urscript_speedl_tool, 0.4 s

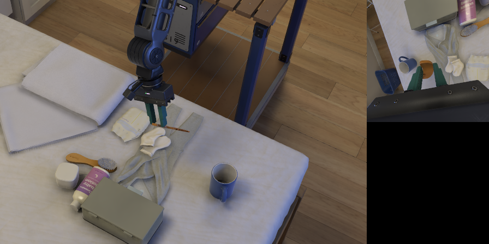R 20 1310 1070, 19 93 -31, -83 32 45, 27. Camera 1548, 6 77 63, 100 -7 0

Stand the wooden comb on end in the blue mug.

speedl(in_tool([-0.017, -0.209, 0.034, -0.21, 0.59, -0.97]), a=5)
rq_move(255)
